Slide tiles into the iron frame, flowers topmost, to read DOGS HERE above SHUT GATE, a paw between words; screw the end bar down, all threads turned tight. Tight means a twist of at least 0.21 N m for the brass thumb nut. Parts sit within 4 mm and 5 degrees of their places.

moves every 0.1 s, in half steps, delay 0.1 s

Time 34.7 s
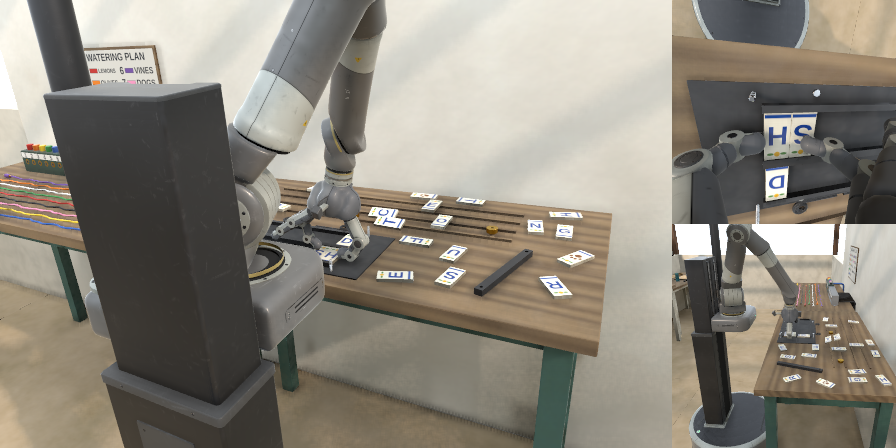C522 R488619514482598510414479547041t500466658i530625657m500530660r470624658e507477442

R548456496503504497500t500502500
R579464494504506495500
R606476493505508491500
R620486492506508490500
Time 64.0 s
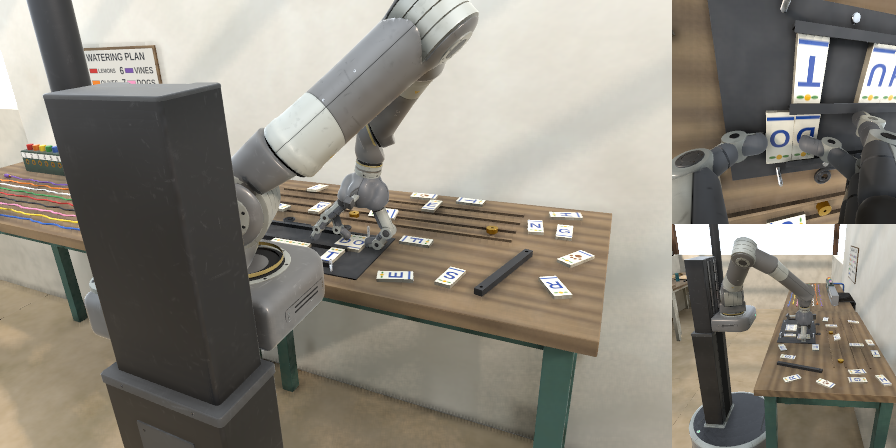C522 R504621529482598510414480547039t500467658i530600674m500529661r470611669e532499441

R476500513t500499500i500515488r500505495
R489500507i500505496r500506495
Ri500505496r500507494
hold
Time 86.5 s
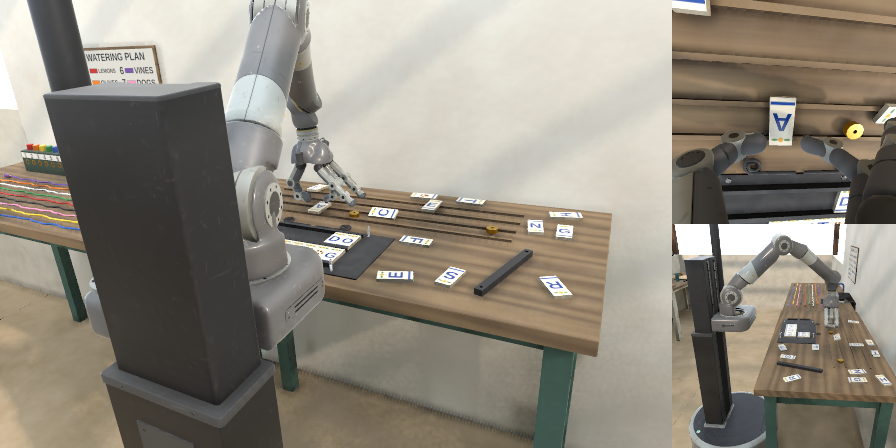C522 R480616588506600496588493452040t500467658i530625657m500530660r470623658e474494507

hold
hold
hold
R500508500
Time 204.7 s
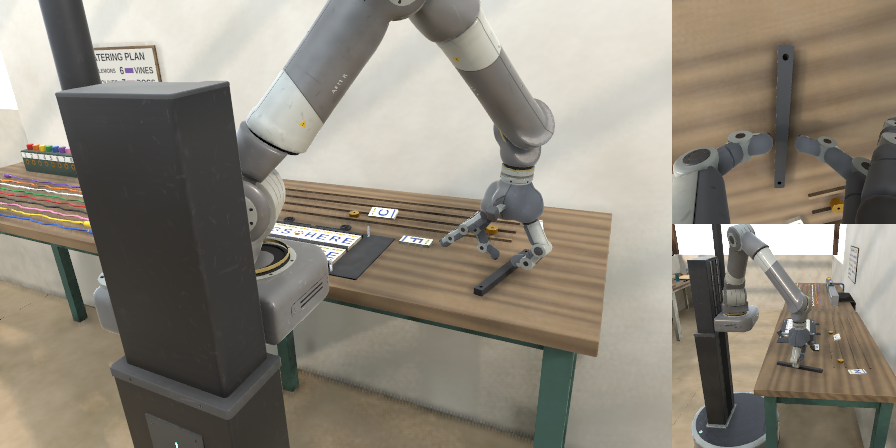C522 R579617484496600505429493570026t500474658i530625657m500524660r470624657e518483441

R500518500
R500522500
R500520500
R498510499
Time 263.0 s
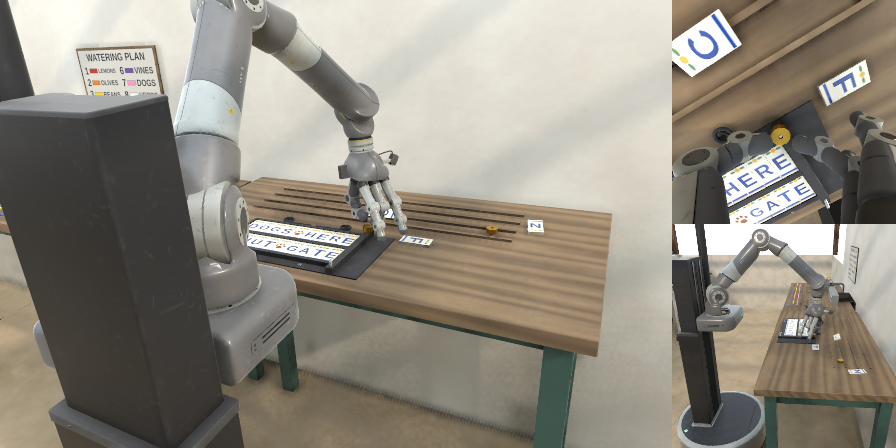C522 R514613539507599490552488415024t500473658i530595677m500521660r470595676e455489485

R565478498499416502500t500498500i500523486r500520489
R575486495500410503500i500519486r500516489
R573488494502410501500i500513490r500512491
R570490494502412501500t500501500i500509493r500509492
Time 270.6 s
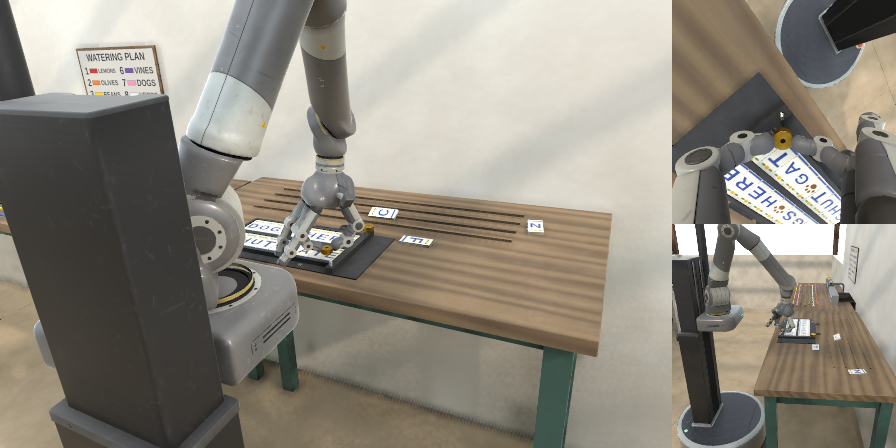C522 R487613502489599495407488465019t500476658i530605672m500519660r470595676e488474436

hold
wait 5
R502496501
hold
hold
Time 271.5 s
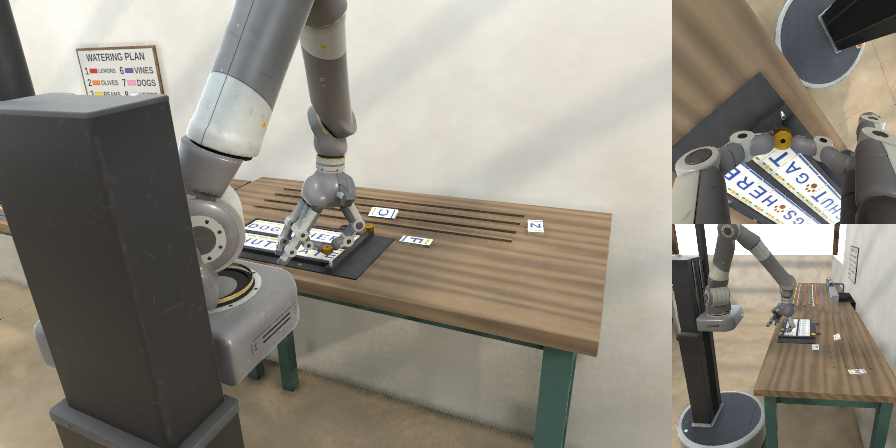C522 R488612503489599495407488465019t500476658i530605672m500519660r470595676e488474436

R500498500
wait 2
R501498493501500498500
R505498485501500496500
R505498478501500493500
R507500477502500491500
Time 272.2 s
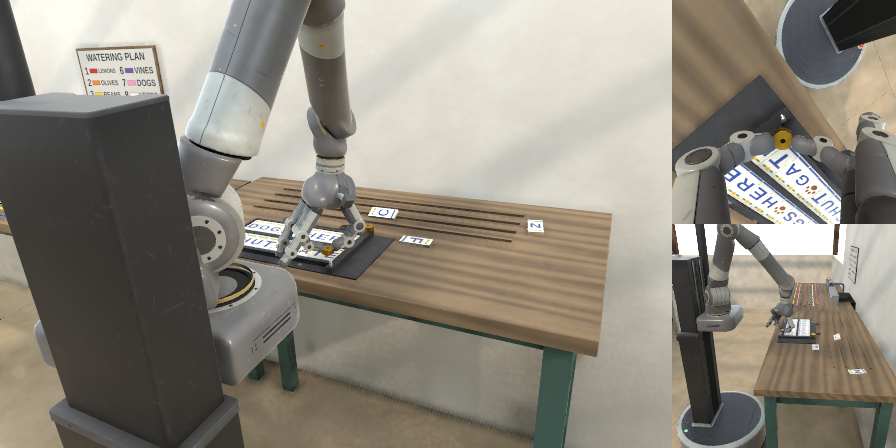C522 R488612501490599496407489465019t500476658i530605672m500519660r470595676e486473435

R504500480501504493500
R502498488500514497500
R503502497500540500500
R502506501500564500500
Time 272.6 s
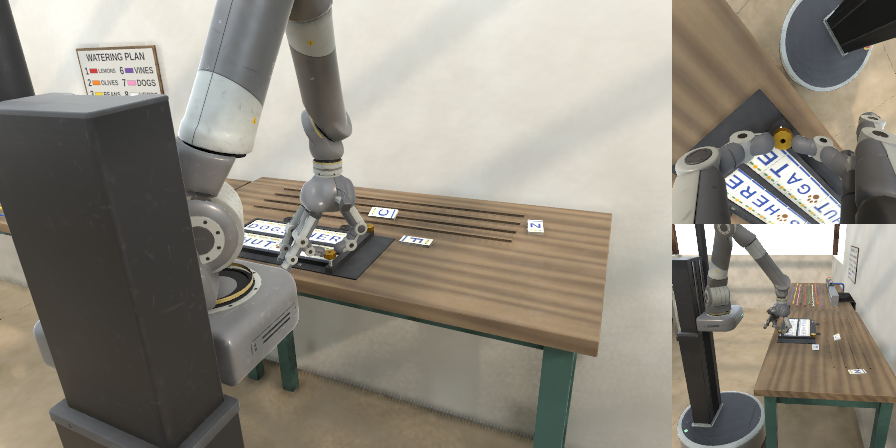C522 R489613497495600497405494469019t500476658i530605672m500519660r470595676e481470434

R500506500500562500500
R500504500500548500500
R500502500500526500500
hold
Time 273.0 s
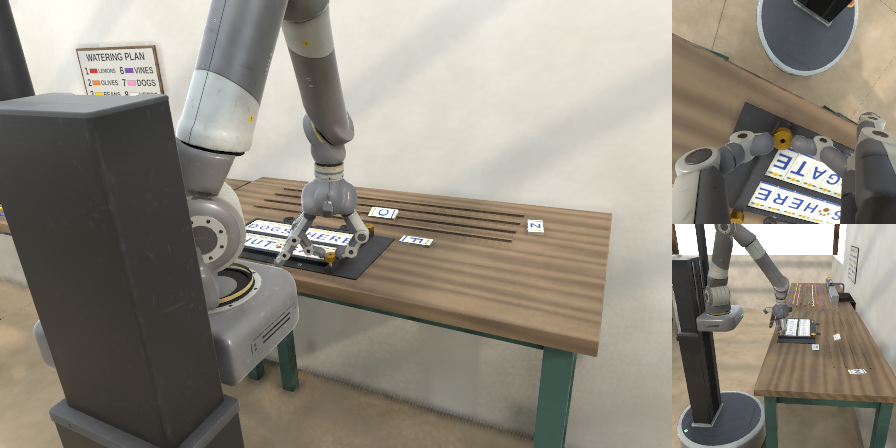C522 R489615497494600499401494512019t500476658i530605672m500519660r470595676e479470435

hold
Rt500519488m500472483
hold
hold
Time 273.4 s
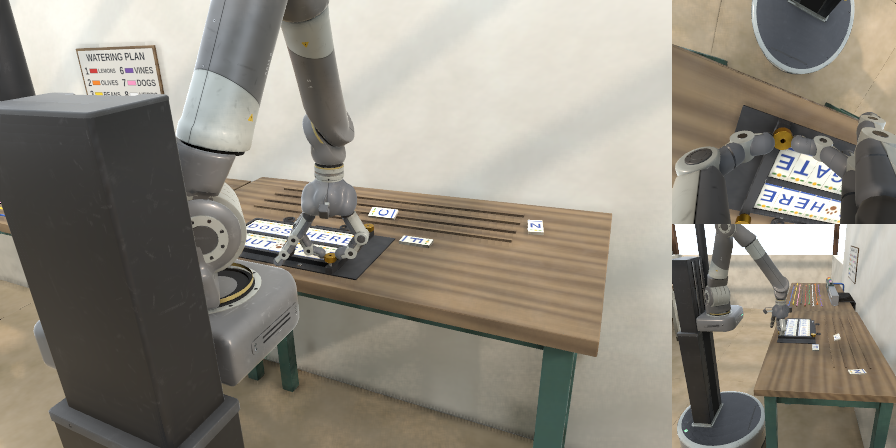C522 R489615497494600500401494516019t500476658i530605672m500519660r470595676e479470435

R500500500
R500506500
R500508500
R500504500500508500500
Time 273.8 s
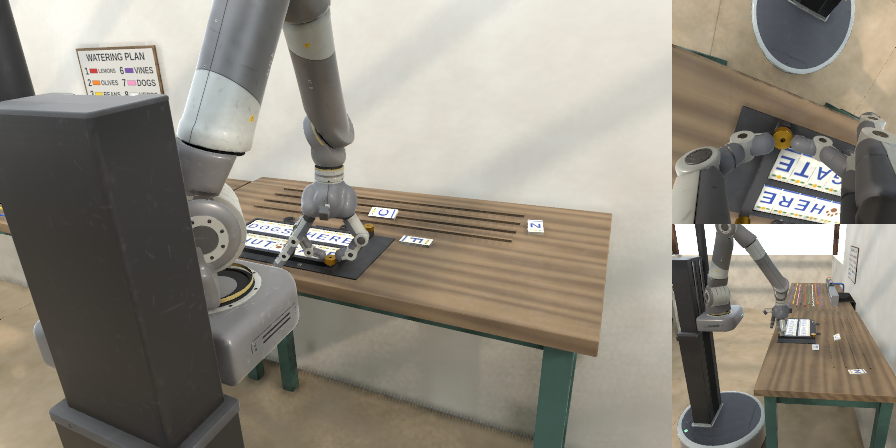C522 R489616497494600500401494515019t500477658i530605672m500519660r470595676e480470436

R500504500500546500500
R502504501500586500500
R502504501500604500500
R502504501502606501500
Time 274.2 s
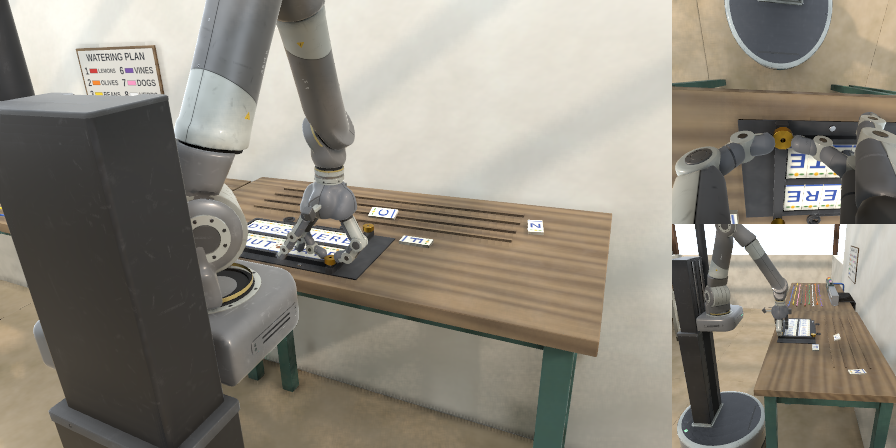C522 R489616497494600503418494556019t500477658i530605672m500519660r470595676e477469436

R502504501503604503500
R502504501503600503500
R502504501503594500500
R502504501503588500500
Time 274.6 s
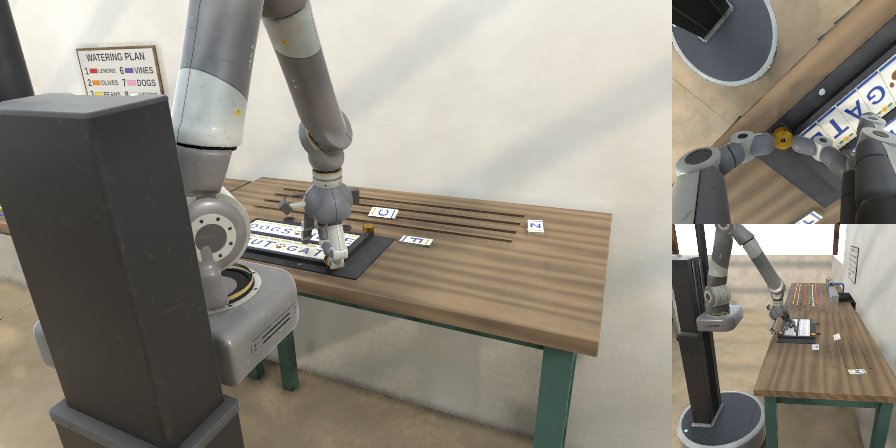C522 R489616497497600508481491598019t500477658i530605672m500519660r470595676e470467437

R502504501503584500500
R502504501503582500500
R502504501501580498500
R502504501500580500500
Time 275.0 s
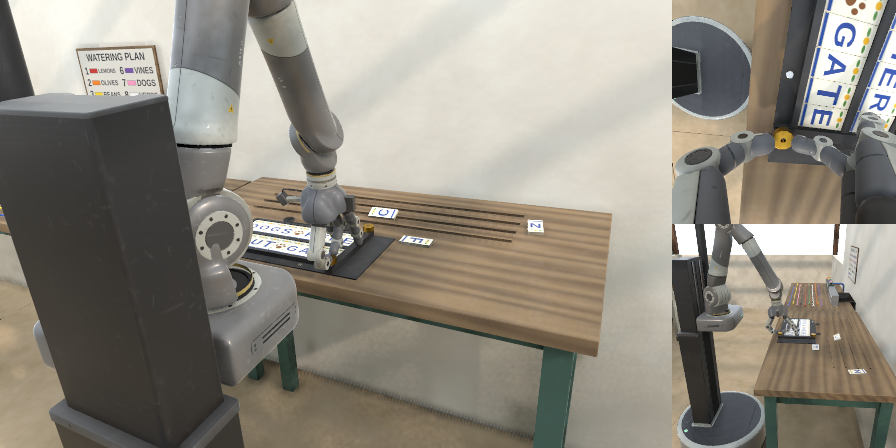C522 R490616497504599510543490590019t500477658i530605672m500519660r470595676e465466438

R502504501500580500500
R502504501500580500500
R502504501501580498500
R502504501501580498500
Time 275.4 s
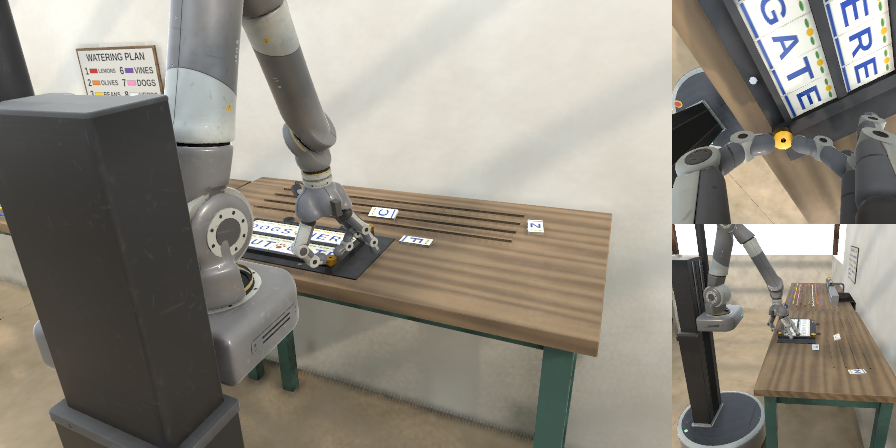C522 R490616497508599505587490548019t500477658i530605672m500519660r470595676e462466440

R502504501500584500500
R502504501500588500500
R502504501501592498500
R502504501501600498500e506508524
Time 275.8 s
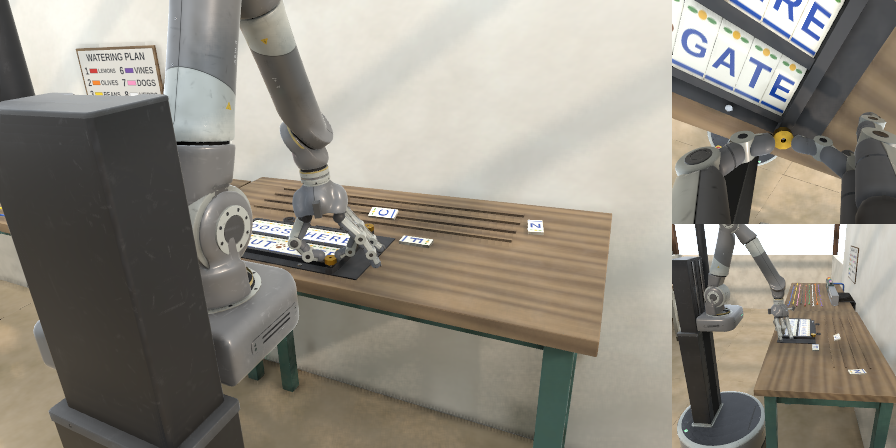C522 R490616497510599499598490485019t500477658i530605672m500519660r470595676e460467443

R502504501500606500500
R502504501500606500500
R502504501498606499500
R502504501498608499500
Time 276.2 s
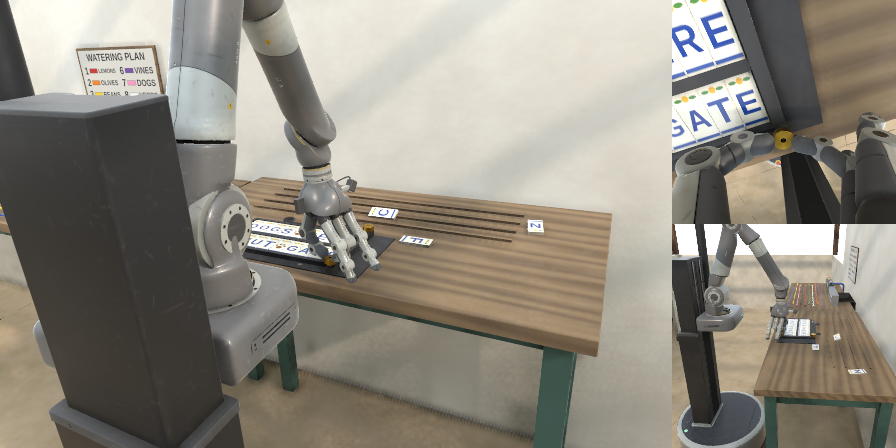C522 R490616497507599492558490419019t500477658i530605672m500519660r470595676e460468447

R502504501500608500500
R502504501500606500500
R500504500500602500500
R500504500500574500500
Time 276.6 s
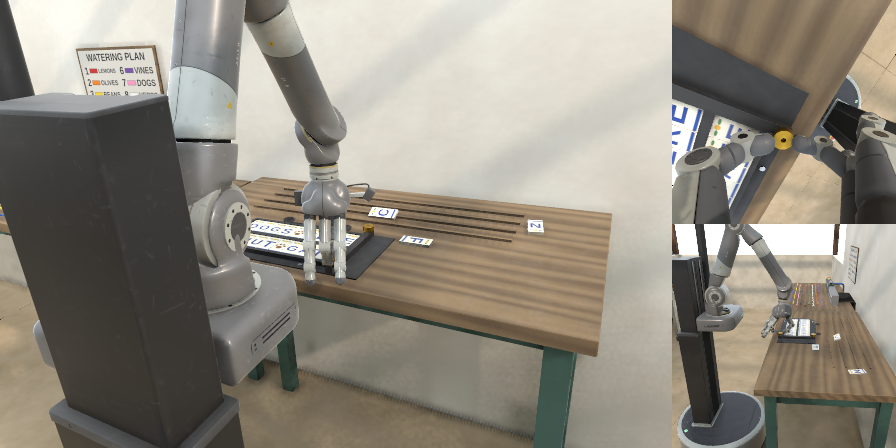C522 R489616497499599489481489402019t500477657i530605672m500519660r470595676e460469450

R500504500500544500500
R500504500500530500500
R500504500500528500500
R500504500500528500500
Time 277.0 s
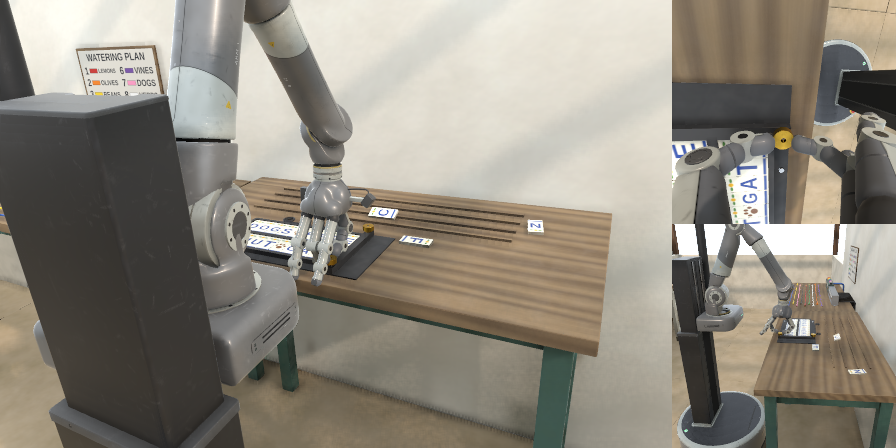C522 R489616497496599491449490415019t500477657i530605672m500519660r470595676e460469451

R500504500497528500500e489504517
R500504500499530502500e474506525
R500504500500522500500e473506522
R500504500500510500500
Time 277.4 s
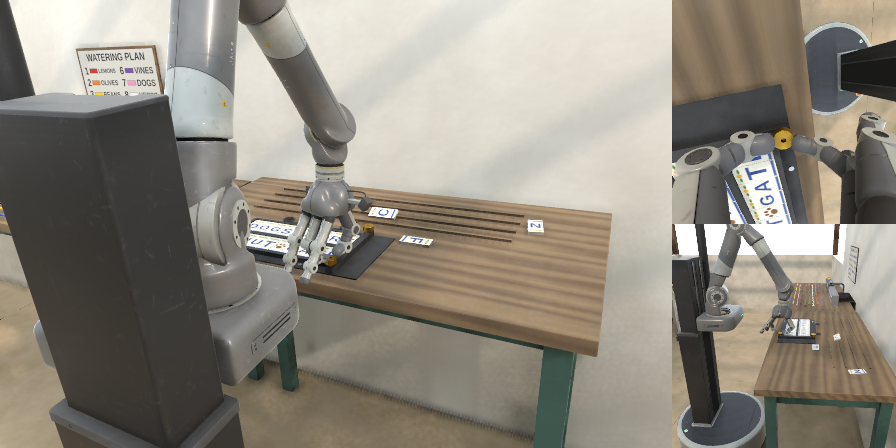C522 R489616497493599492432489428019t500477657i530605672m500519660r470595676e457470453

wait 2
Rt500509495i500501499m500484492
Rt500499500i500501500m500499500
Rt500498500m500501500
Rt500497500i500502499m500503500
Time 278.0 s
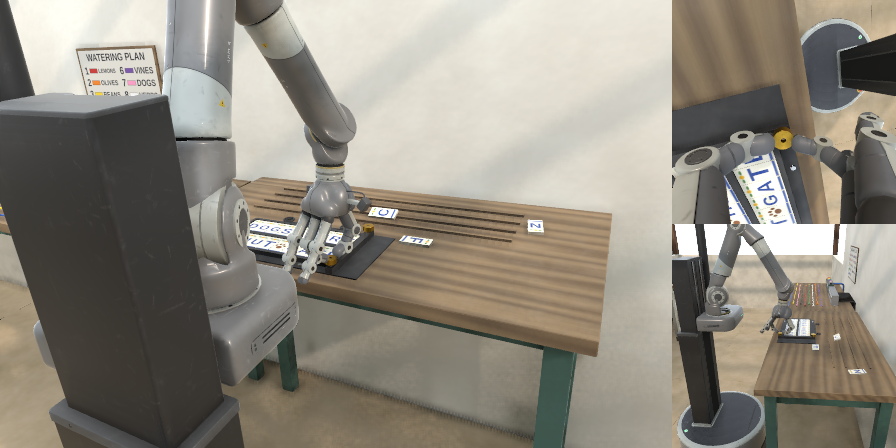C522 R489616497493599492430489429019t500477657i530603673m500519660r470595676e455470454

Rt500496501m500504501
Rt500497500m500504501r500502499
Rt500498500i500501500m500503501
Rt500499500
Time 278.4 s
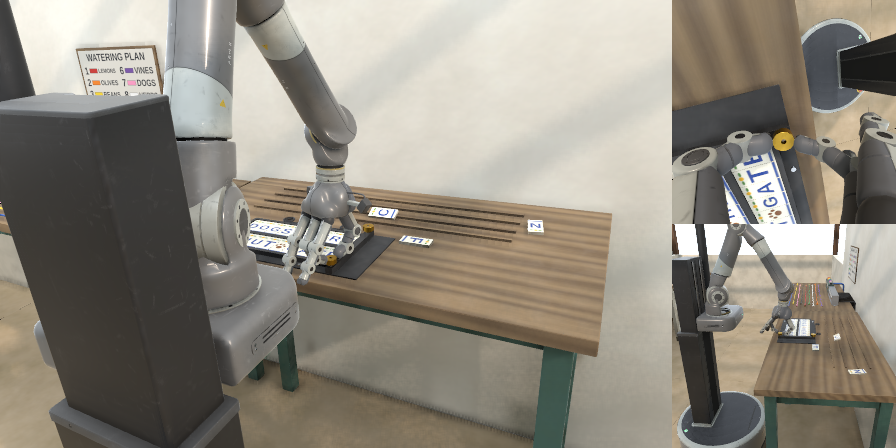C522 R489617497493599492430489429026t500474657i530606672m500523660r470595676e455470455

R500498500500474500500t500501500i500509494r500514493
R500496500500428500500i500512492m500500499r500517490
R500496500500398500500i500510493r500520487
R501498498500388500500t500501501i500512490r500514490
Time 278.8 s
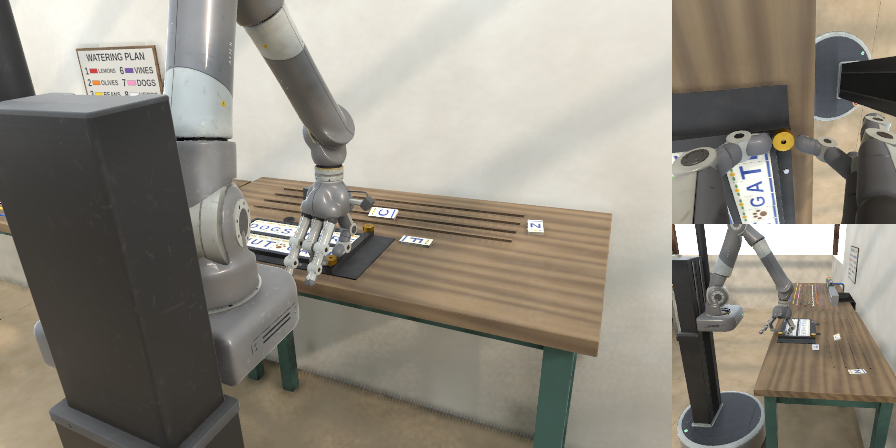C522 R489617497495599490451489414027t500473657i530611668m500524661r470606671e456470454

R501498498500388500500r500512491
R500498500500388500500r500508494
R500498500500388500500i500505496r500505496
R500498500500388500500
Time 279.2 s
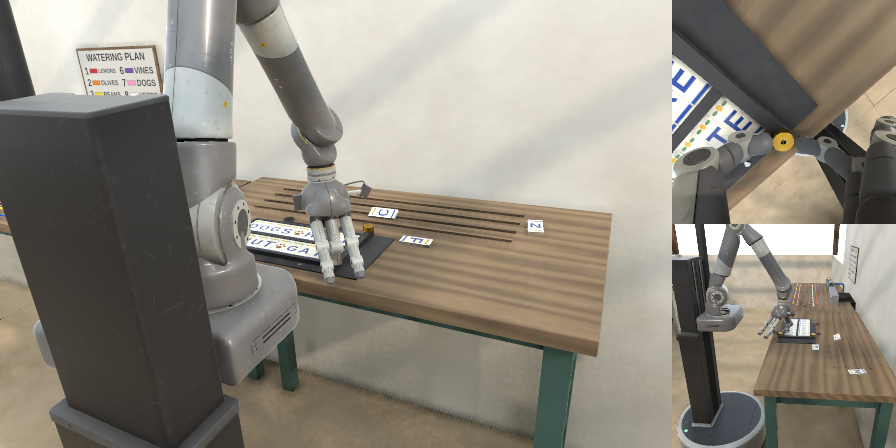C522 R490617497505599490535489407026t500474658i530619662m500524660r470622659e456469451

R500498500500392500500i500505496
R500498500500396500500
R500498500500400500500
R500498500500406500500i500501499
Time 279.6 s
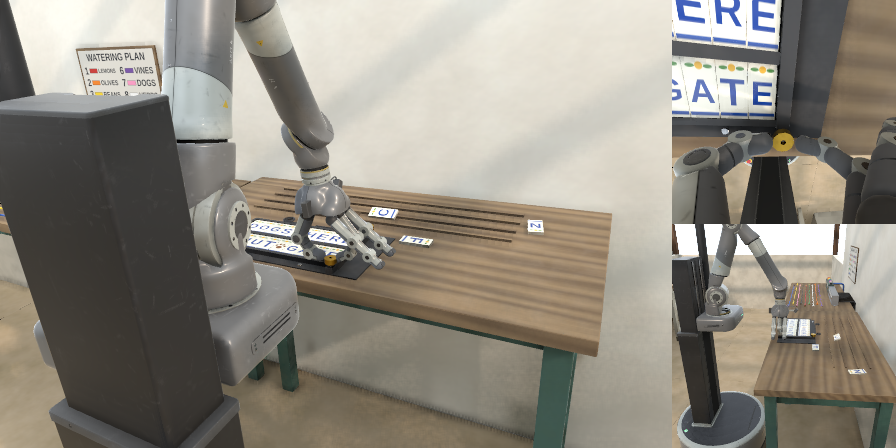C522 R490617497511599497593489464026t500474658i530624658m500524660r470624657e457468447

R501498498500410500500
R500498500500416500500
R500498500500420500500
R500498500500422500500t500501499
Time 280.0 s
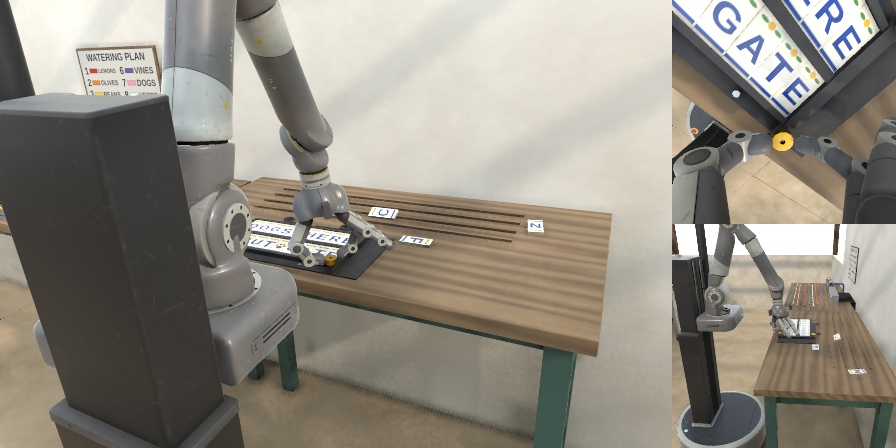C522 R490617497510599504594489533026t500474658i530623659m500524660r470624657e458467443

R502498501500424500500
R502498501500426500500
R500498500500426500500
R500498500500426500500
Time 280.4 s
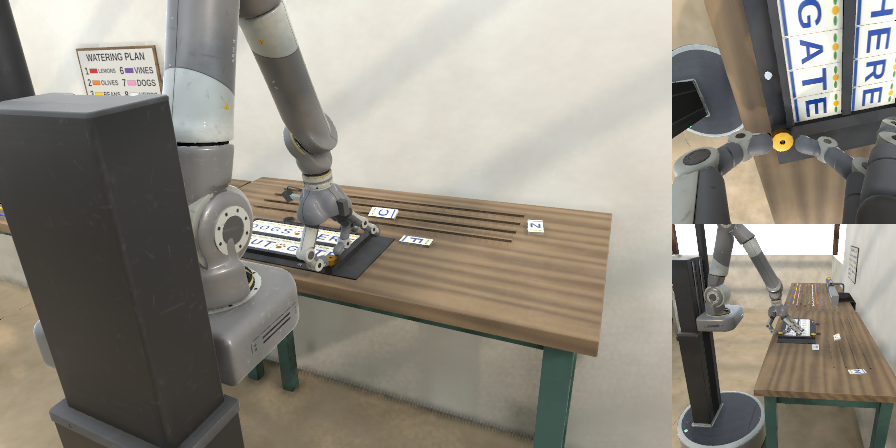C522 R490617498507599509559489580026t500474658i530623659m500524660r470624657e460466440

R500498500500424500500
R502498501500424500500
R502498501499424502500
R502498501499422502500
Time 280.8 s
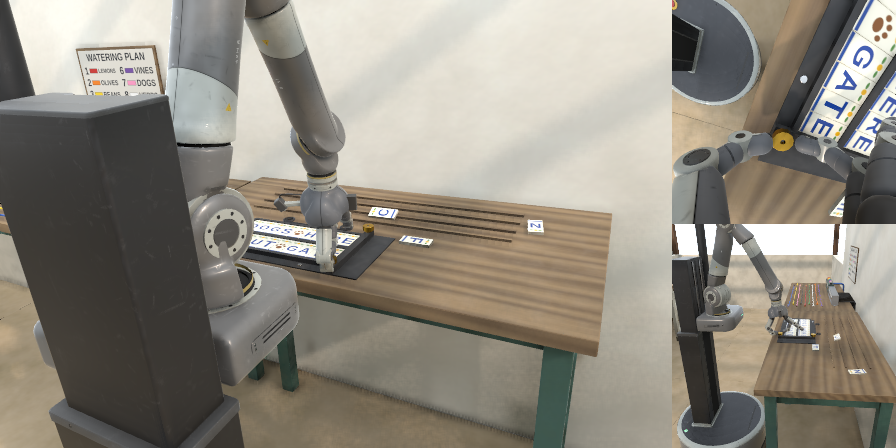C522 R489616497501599512505488599026t500474658i530623659m500524660r470624657e463466439

R500498500502420501500
R500498500502416501500t500501500
R500498500500412500500
R500500500500406500500
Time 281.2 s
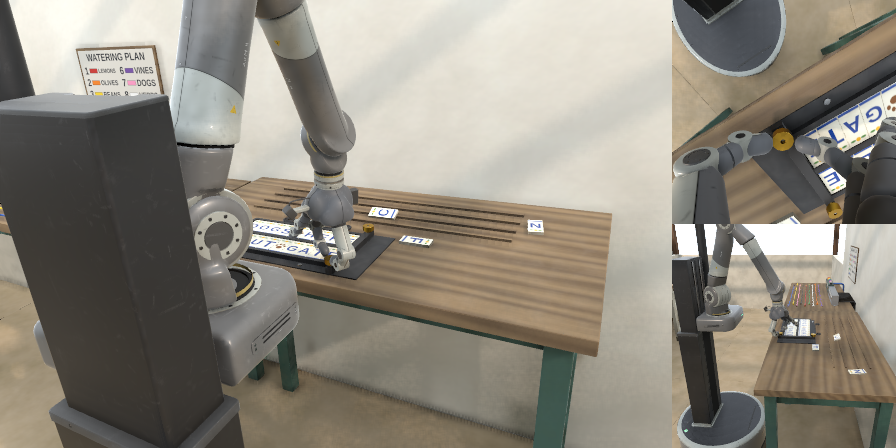C522 R489616497493599510446488583026t500474658i530623659m500524660r470624657e468467438

R500500500500402500500
R500498500500398500500e540512502
R500498500499392502500
R500498500499388502500
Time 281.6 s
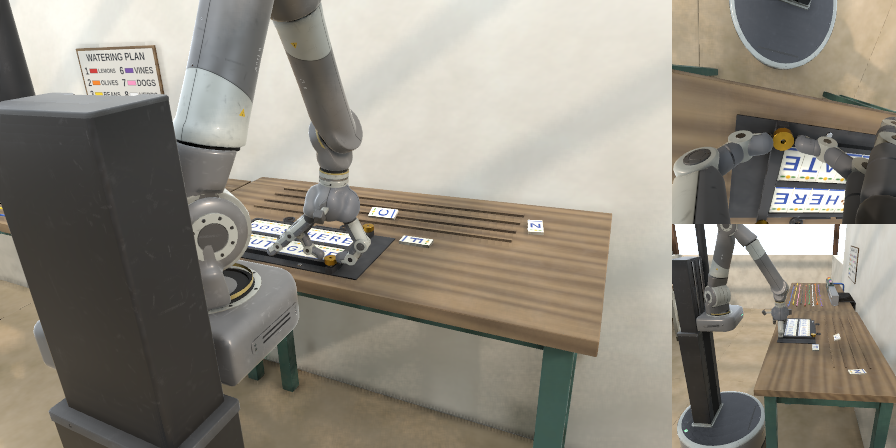C522 R489617497489599503403488523026t500475658i530623659m500524660r470624657e475469439

R499500502500388500500
R500498500500410500500t500499500
R498498499500456500500
R498498499500490500500
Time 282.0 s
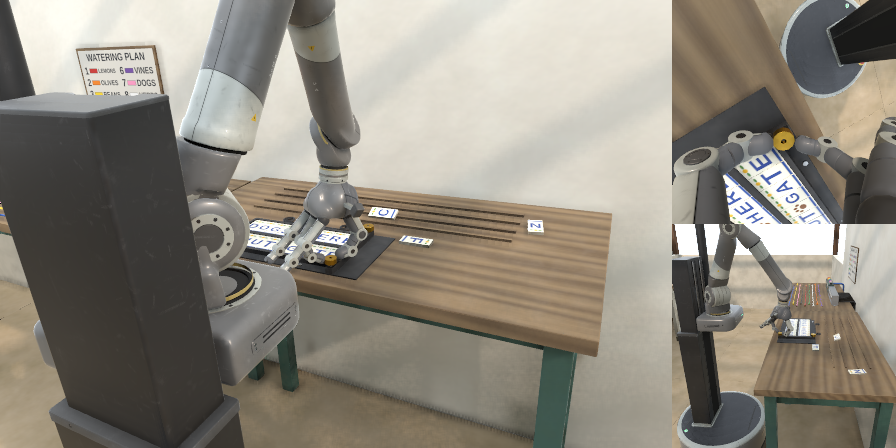C522 R489617497490599493417488446026t500475658i530623659m500524660r470624657e481472440

hold
Rt500501500
R500498500t500501500m500495500
Rt500501500
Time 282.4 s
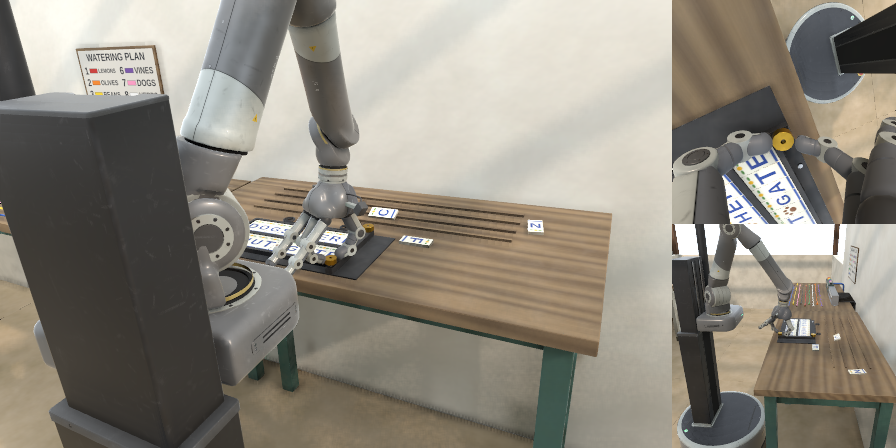C522 R489617497490599493419488442026t500474658i530623659m500524660r470624657e482472440

Rt500500501
Rt500503499m500497499
Rt500510496i500499501m500486493r500497502
Rt500517491i500495504m500477485r500493506
R500498500500522500500t500518490i500491507m500473483r500492507
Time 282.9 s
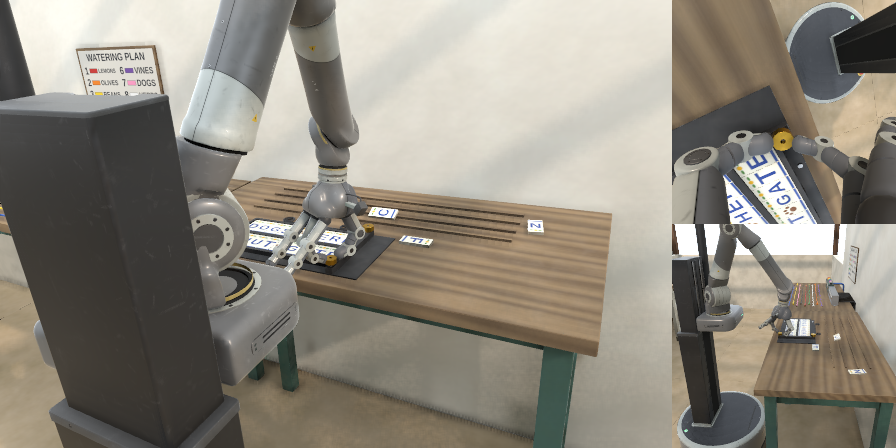C522 R489617497490599493419488443021t500475658i530622659m500520659r470622659e481472440

R500500500500568500500t500519489i500491507m500473483r500492506
R500500500500600500500i500492506m500472483r500492506
R500500500500612500500i500492505r500492506
R500500500500612500500i500492505r500492505
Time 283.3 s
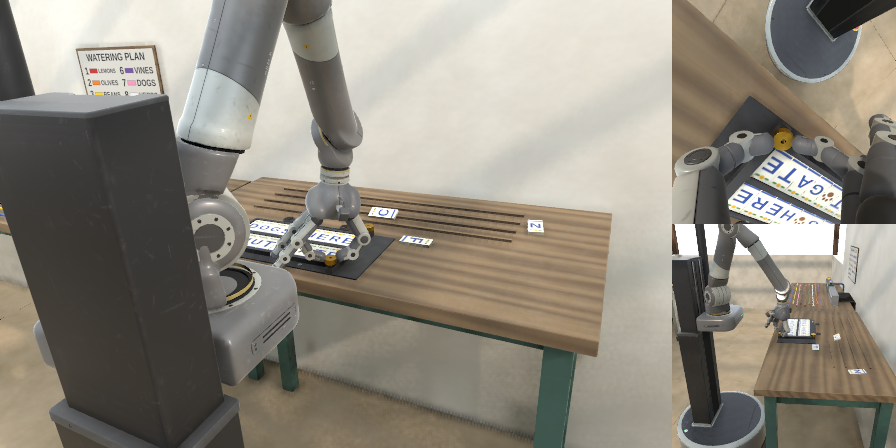C522 R489617497488599499401488494020t500476658i530612667m500520659r470613666e479470439

R500500500500606500500i500492505r500492505
R499500502500602500500i500492505r500496502
R499500502500596500500t500519489i500493504r500495503
R499500502500590500500i500496502r500495503
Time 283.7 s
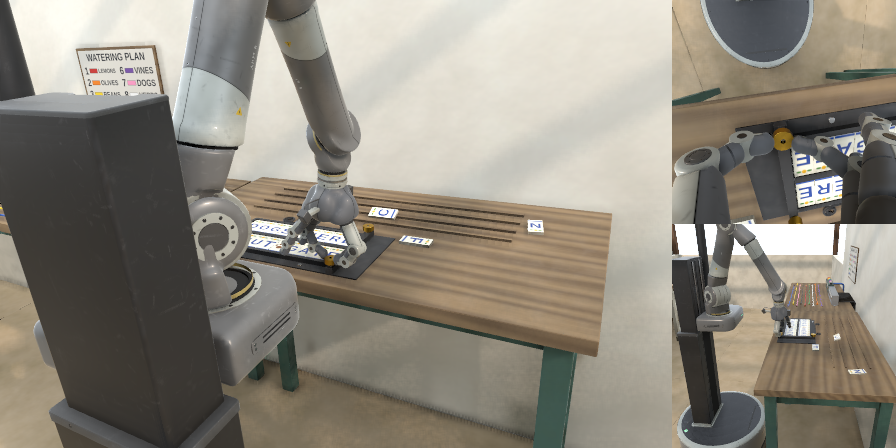C522 R489617497492599508428488569020t500476658i530603673m500520659r470605671e472468438

R499500502500586500500
R500500500500580500500i500498501
R502500501500576500500
R500500503500576500500
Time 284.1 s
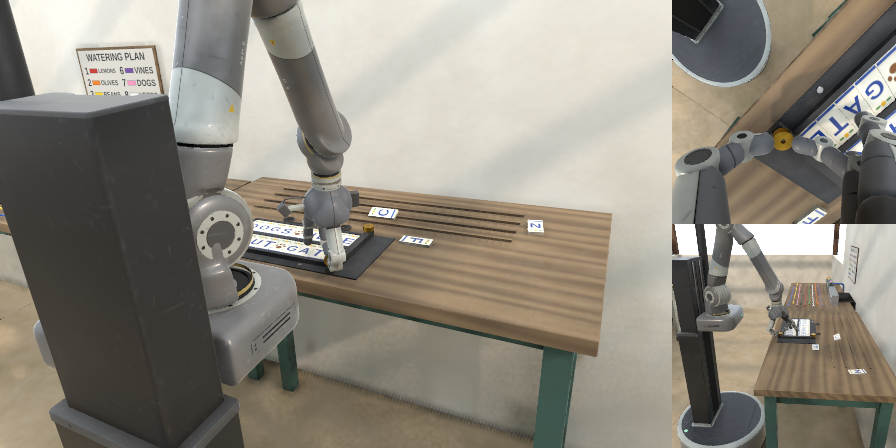C522 R489617497498599512485488598020t500476658i530599675m500520659r470601674e466467438

R500500503500574500500
R502500501500572500500
R502500501500572500500
R502500501500572500500
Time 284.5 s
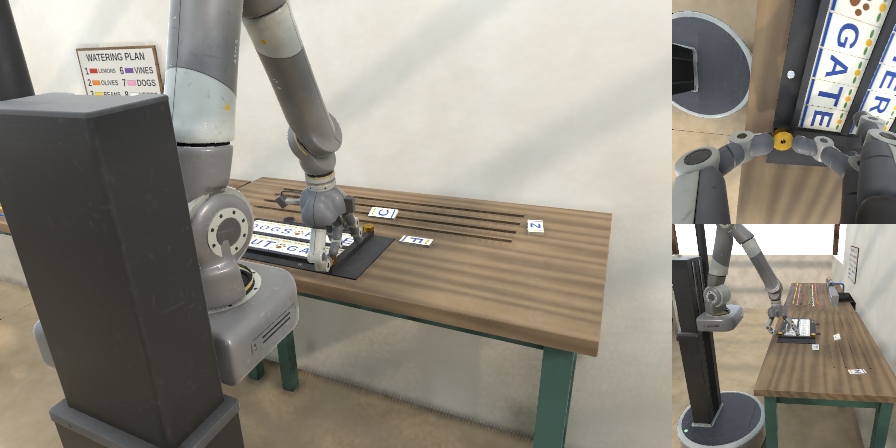C522 R490617497505599511541488591020t500476658i530598675m500519659r470601674e462466439

R502500501500572500500
R502500501501572498500
R502500501501574498500
R502500501500576500500
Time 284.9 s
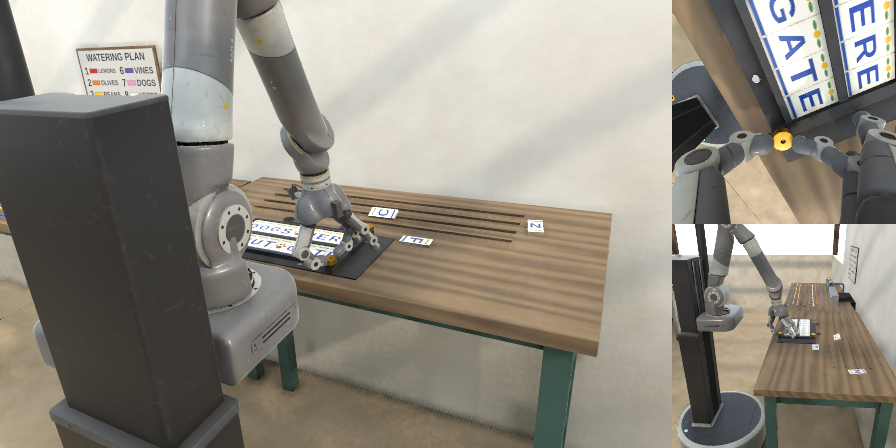C522 R490617497510599507583488555020t500476658i530598675m500519659r470601674e459466441

R502500501500582500500
R502500501498586499500
R502500501498590499500
R502500501500598500500
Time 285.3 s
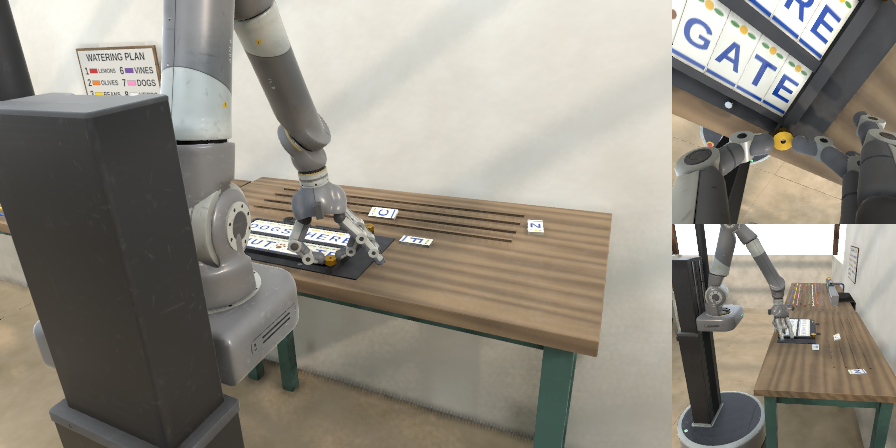C522 R490617497512599499599488494020t500476658i530598675m500519659r470601674e457467445

R502500501500606500500
R502500501500610500500
R502500501500612500500
R500500500498612499500
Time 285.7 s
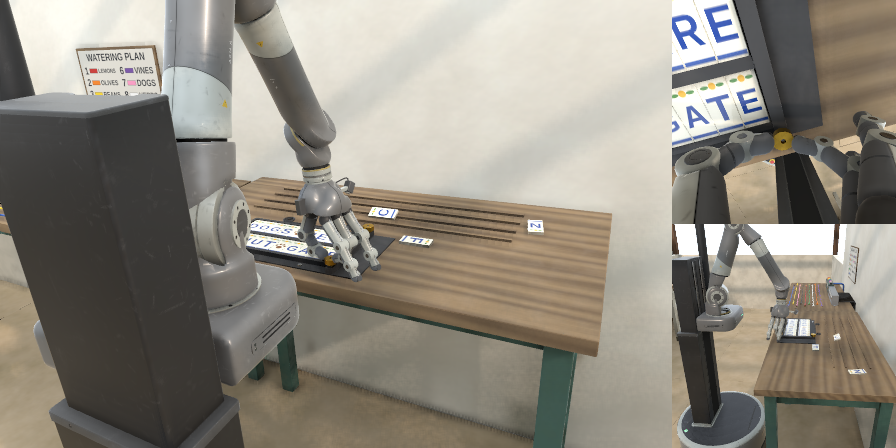C522 R490617497507599491563488423020t500476658i530598675m500519659r470601674e456468450

R500500500498612499500
R500500500500612500500
R500500500500612500500
R500500500500612500500
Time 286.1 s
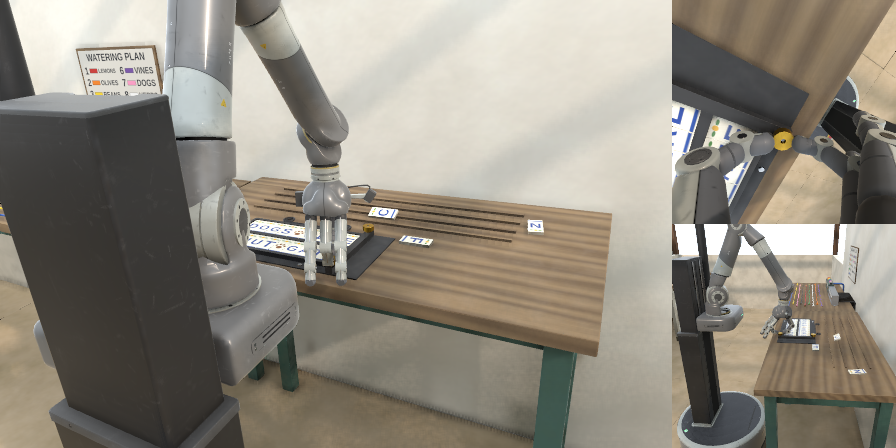C522 R489617497498599488481488403020t500476658i530598675m500520659r470601674e455470455

R500500500500600500500e505502504
R500500500500558500500
R500500500500518500500
hold
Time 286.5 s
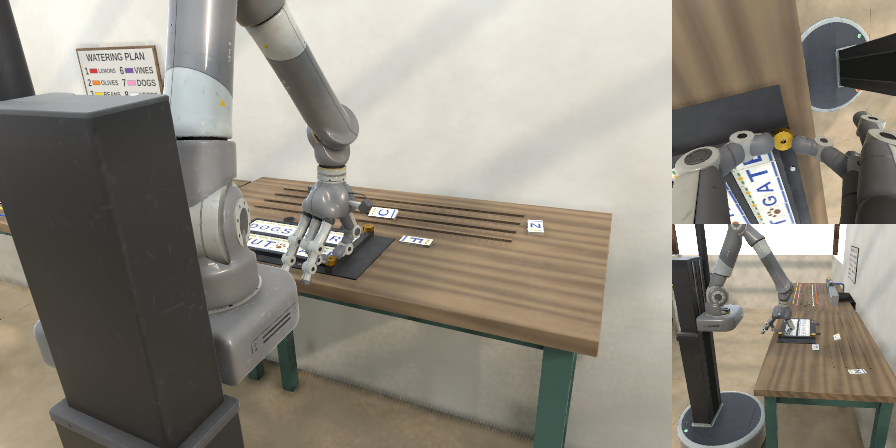C522 R489617497491599492430488429020t500476658i530598675m500520659r470601674e455470455

Ri500499500m500472484r500499500
Rt500514492m500480489
Rt500504498i500501500m500493498r500501500
Rt500499500i500501500m500501500r500501500
Rt500497500m500502500
R500500500t500497500m500503500
hold
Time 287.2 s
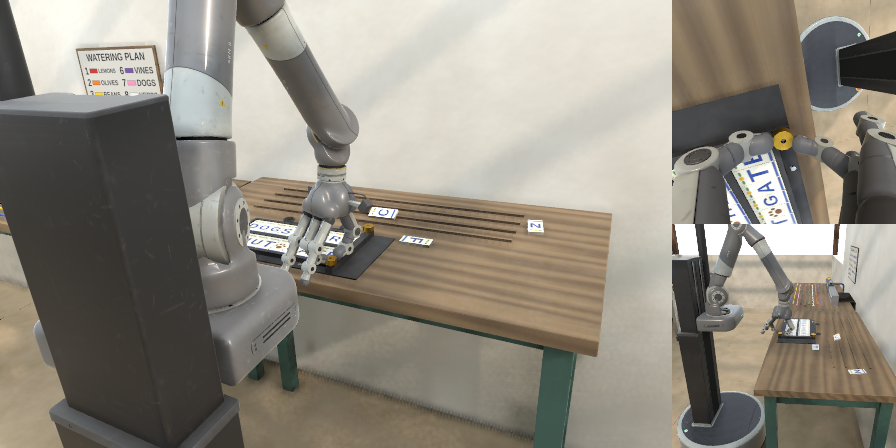C522 R489617497491599492430488430022t500475658i530599675m500520659r470601674e455470455

R500498500500488500500
R500498500500448500500
R501498498500406500500i500510494r500509494
R500498500500390500500t500501500i500517489r500516489
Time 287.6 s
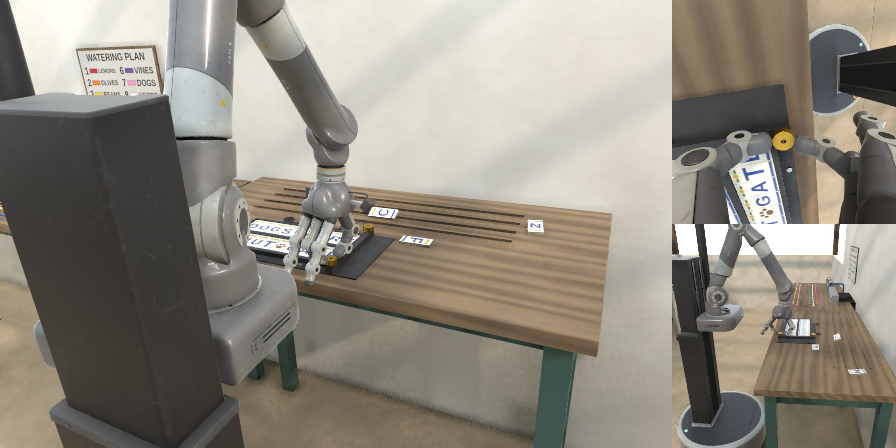C522 R489617497493599490444488418026t500473658i530599675m500522660r470601675e455470455

R500498500498388499500i500519487r500517488
R500498500500388500500i500515490r500514490
R500496500500388500500i500510492r500509493
R500496500500388500500i500507495r500506495
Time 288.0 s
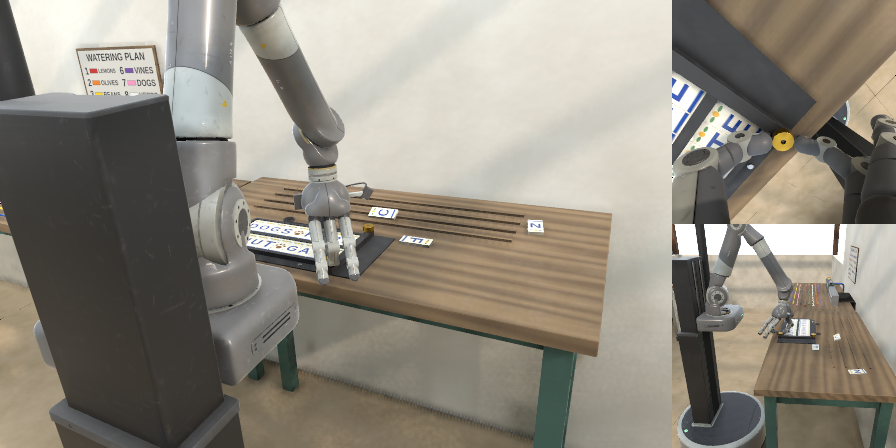C522 R490617497503599488526488404025t500474658i530617663m500523660r470617663e456470453

R500498500500390500500i500504496r500504497
R502498501500392500500t500501500
R501498498500394500500i500501499
R500498500500400500500i500502499
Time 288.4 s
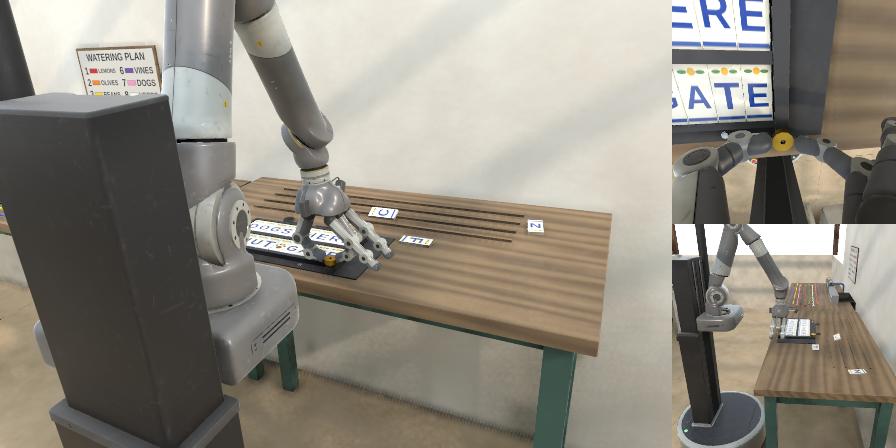C522 R490617497511599494590488458025t500474658i530623658m500523660r470624657e456468448

R500498500500408500500r500502498
R501498498500414500500
R502498501502420501500
R500498500500422500500
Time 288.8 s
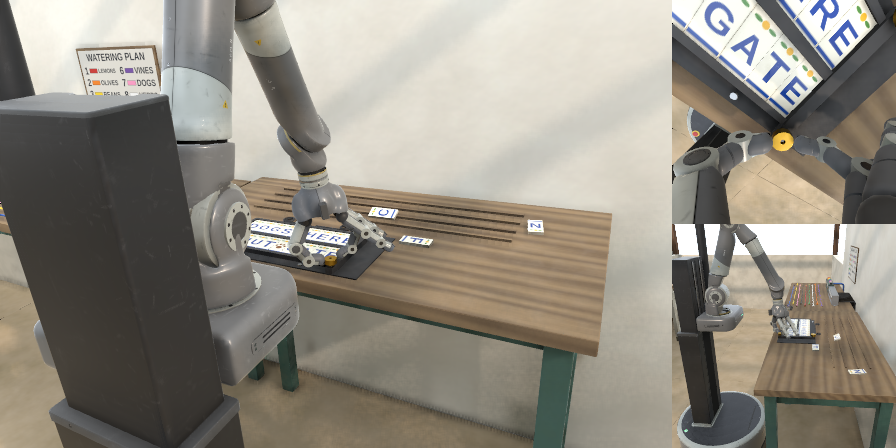C522 R490617497512599503595487529025t500474658i530625657m500523660r470622659e457467444

R500498500500424500500
R502498501499428502500t500501499
R503498500499428502500
R502498501500428500500
